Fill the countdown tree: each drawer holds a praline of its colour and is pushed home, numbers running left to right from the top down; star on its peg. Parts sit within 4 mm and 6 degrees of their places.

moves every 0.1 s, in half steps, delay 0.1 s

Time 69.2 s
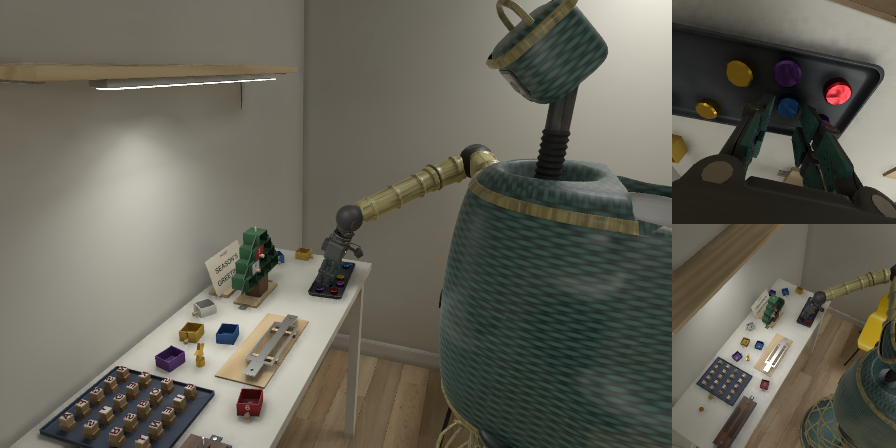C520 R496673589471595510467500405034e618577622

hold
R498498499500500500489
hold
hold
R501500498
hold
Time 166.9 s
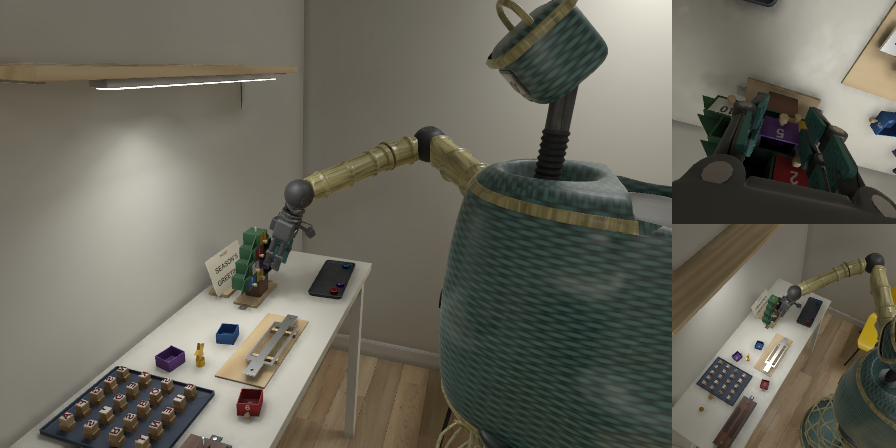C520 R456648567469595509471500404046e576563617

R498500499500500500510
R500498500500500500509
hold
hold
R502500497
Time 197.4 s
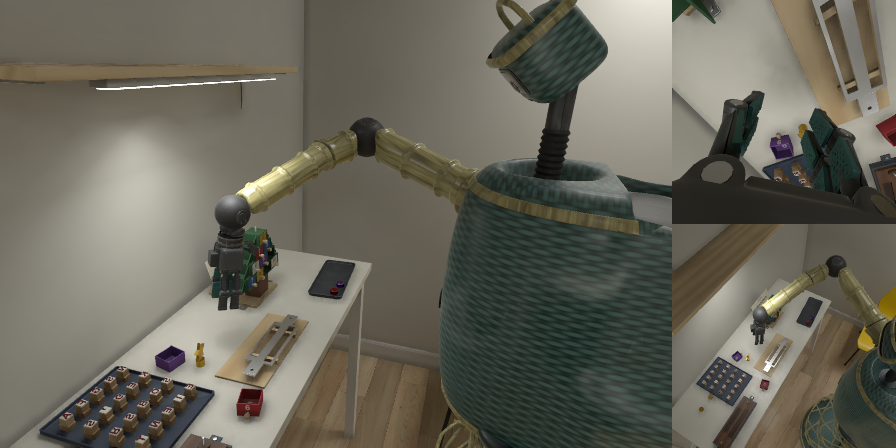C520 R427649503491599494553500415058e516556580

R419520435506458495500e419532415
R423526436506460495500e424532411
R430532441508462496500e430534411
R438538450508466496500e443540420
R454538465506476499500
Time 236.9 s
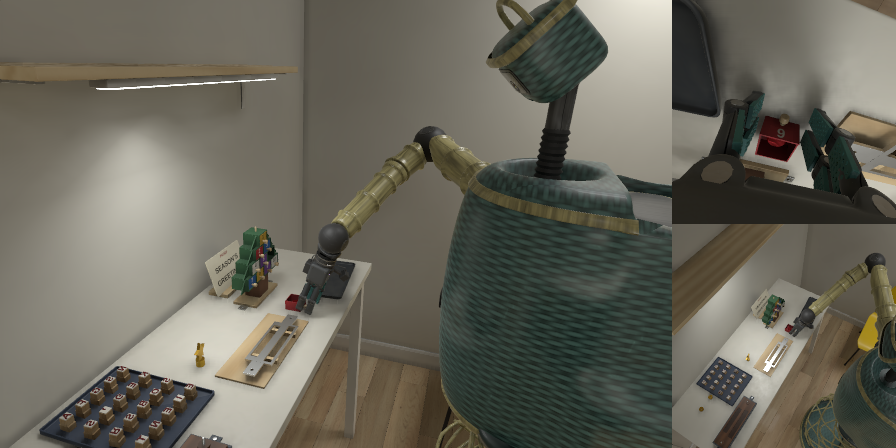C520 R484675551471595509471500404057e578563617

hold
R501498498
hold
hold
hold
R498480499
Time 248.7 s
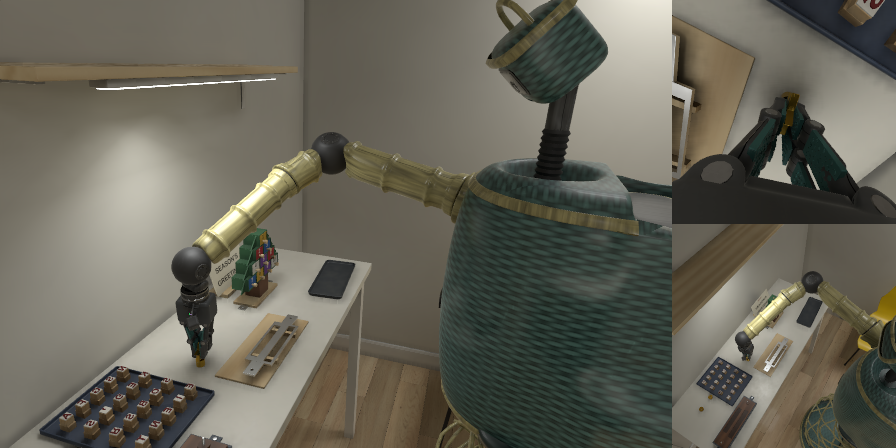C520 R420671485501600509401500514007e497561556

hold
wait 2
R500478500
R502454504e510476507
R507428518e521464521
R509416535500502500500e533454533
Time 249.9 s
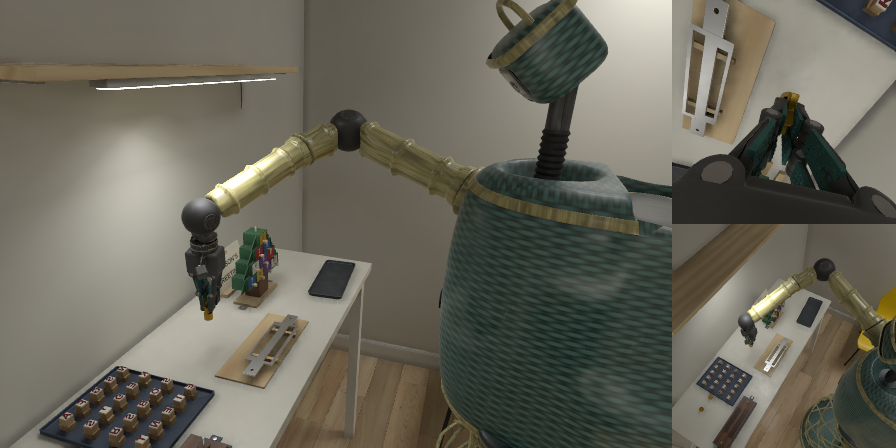C520 R425641505501600509402500517007e513545572

R522446590500504500500e559472551
R522450593500506500500e561476549
R522452593501506498500e559484548
R520452591501506498500e559488545
R520452591e558486542
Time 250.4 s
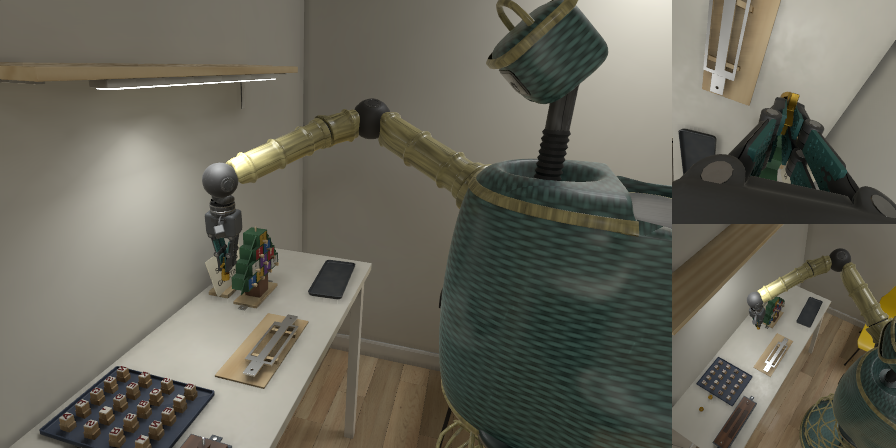C520 R431628528501600508402500521007e530539586

R522450593501504498500e558488540
R523452591501506498500e556490536
R522454593500506500500e557490534
R521452594500504500500e557490531
R520456591500504500500e552494527
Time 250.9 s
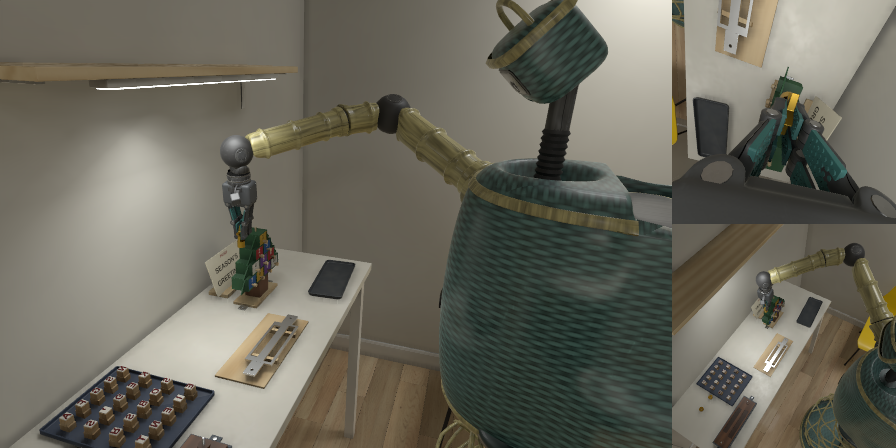C520 R437614557502600508403500526007e546537596

R521462584501506498500e546496523
R518474569e534500518
R512486550503502500500e525502514
R508496532
R504504518500502500500
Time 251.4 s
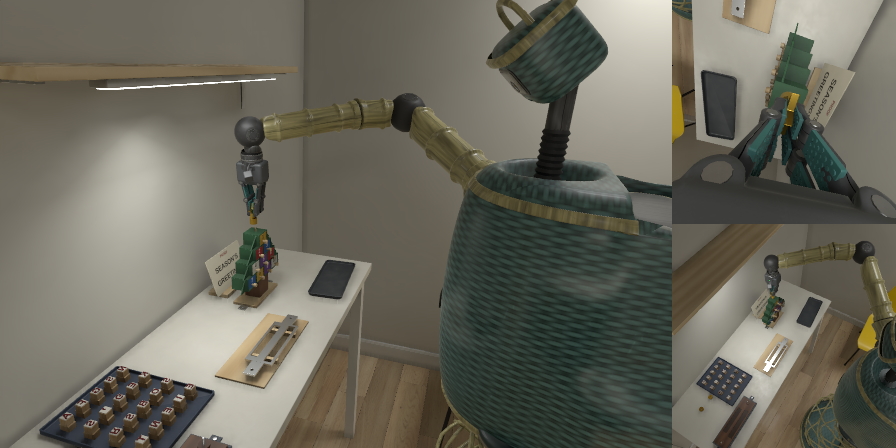C520 R442608574502600508404500529007e555537601

R501506508
R500508503
hold
hold
hold
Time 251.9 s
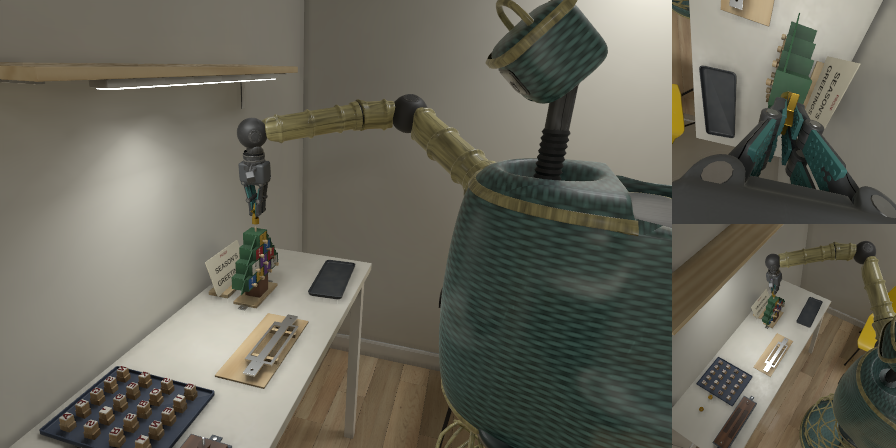C520 R442609575503600508405500530007e555537602

hold
R498508499
R498518499503500500500
R498522499
R498518499
R501516498
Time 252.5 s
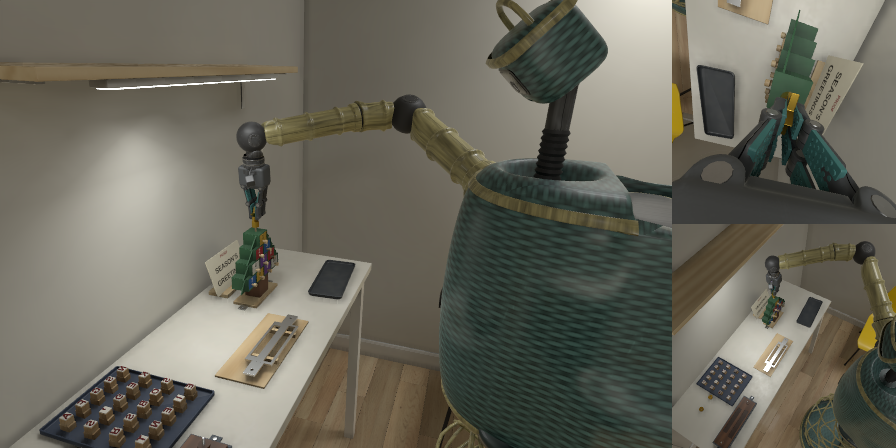C520 R442613575503600509405500530007e554538601

R500514500
R500510500
R500508500e499512504
Re500508503
hold
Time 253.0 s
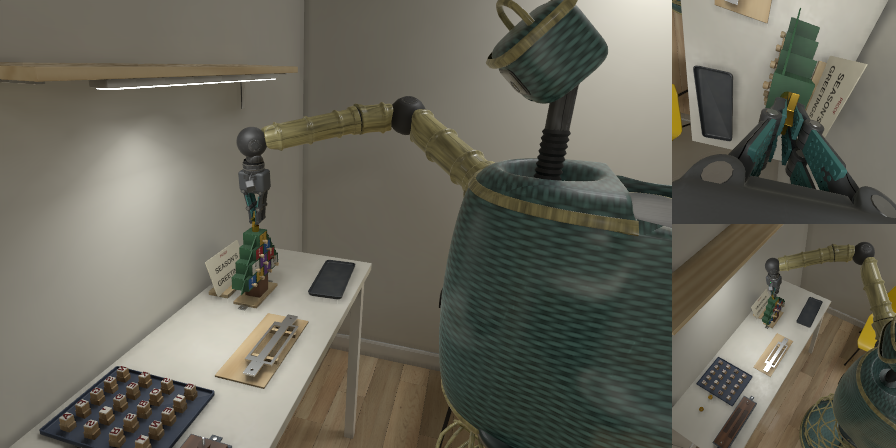C520 R442616575503600509405500530007e554540602

hold
hold
R501502498500500500525
hold
hold
R498498499
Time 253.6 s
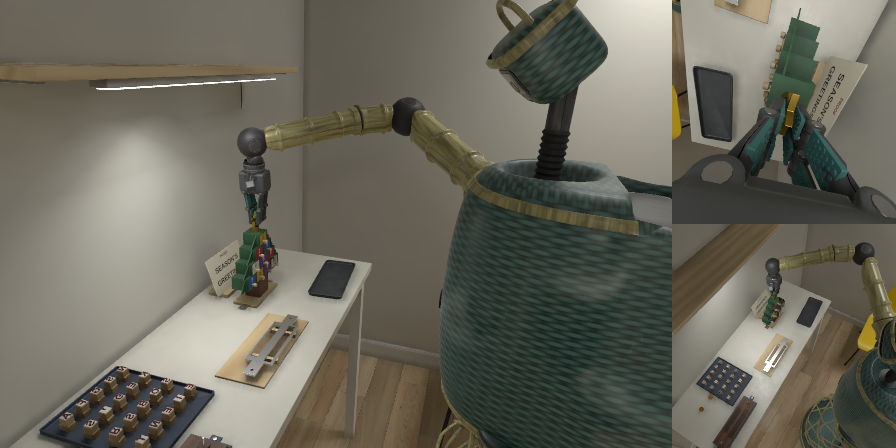C520 R442616575503600509405500530029e554540602

hold
hold
R501490498
R501476498
R501452498
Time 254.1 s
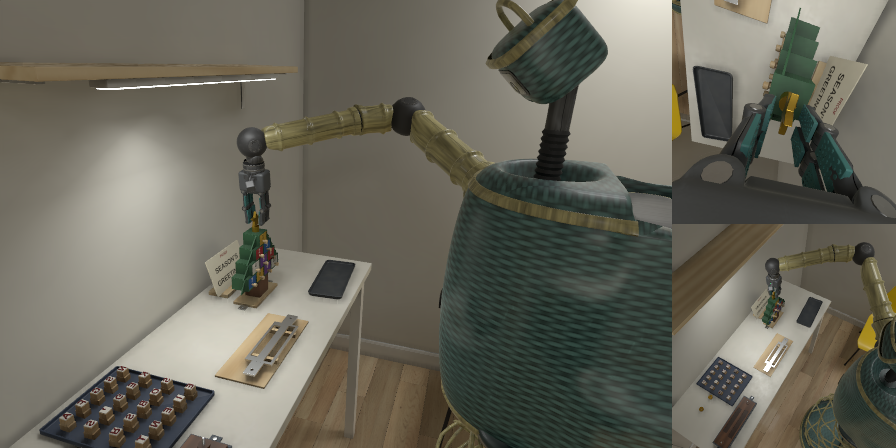C520 R442615575503600509404500530032e555538602

R502426497e508476493
R522422491501500498540e523474500
R553440483501500498540e547478511
R581464477500500500540e567484521
R598484472500500500522e576494526
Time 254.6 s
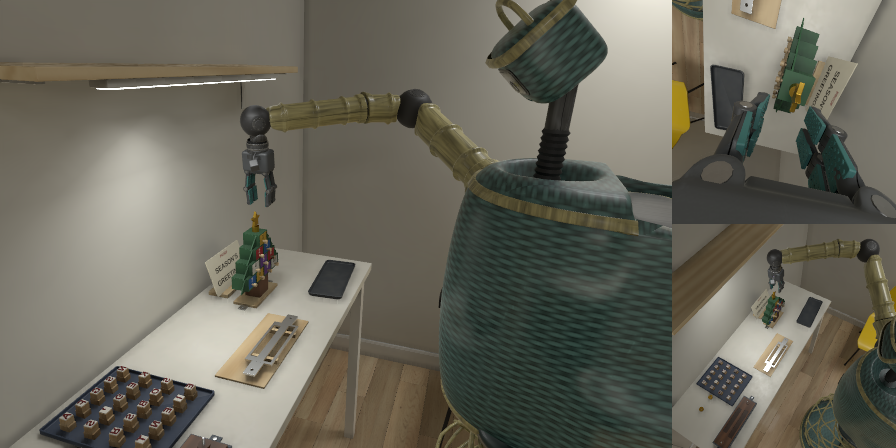C520 R449598573503600509404500530071e564532603

R593496471e573502526
R581502474e560506521
R561502479e546504515
R544500486e531504509
R525500491
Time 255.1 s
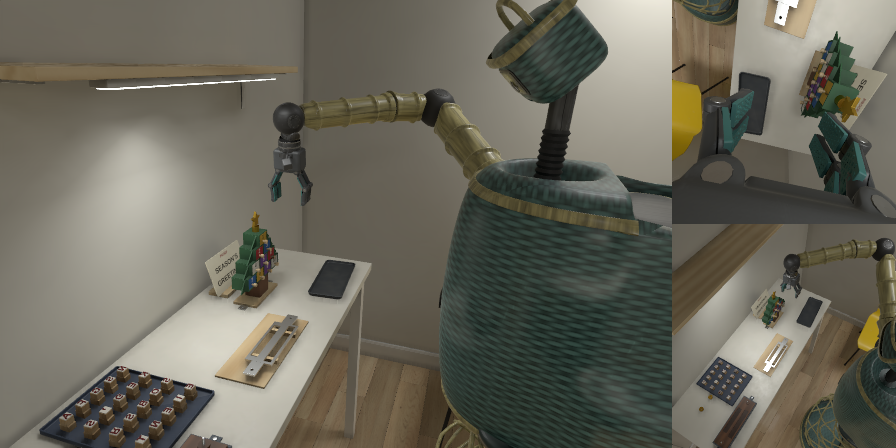C520 R472597566502600510404499529080e580533608

hold
R501500498
hold
hold
R500500497
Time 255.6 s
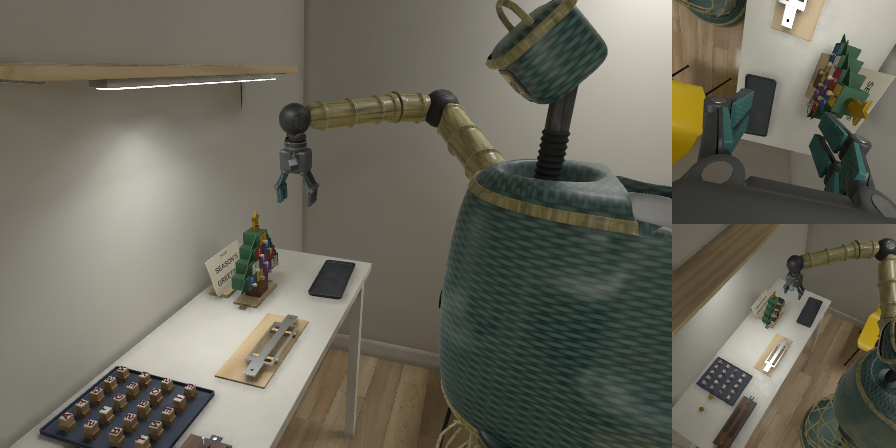C520 R473597566503600509404500530080e581533609

hold
hold
hold
hold
hold
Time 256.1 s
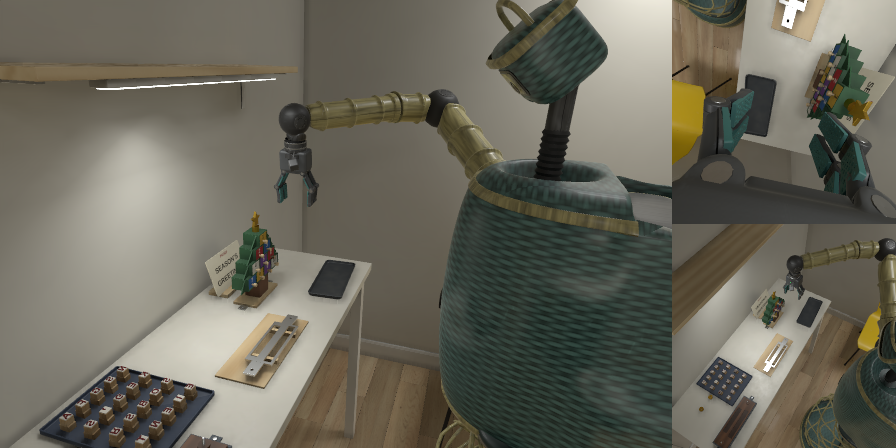C520 R473597565503600509404500530080e581533609

hold
hold
hold
hold
hold
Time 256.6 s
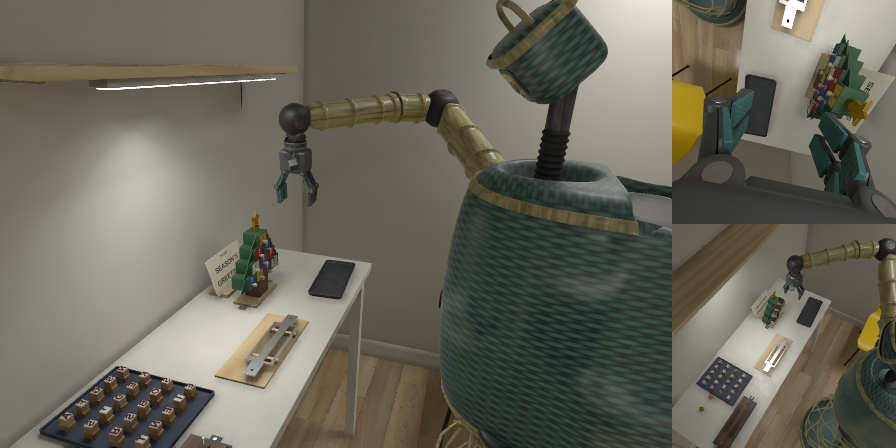C520 R473597565503600509404500530080e581533609

done
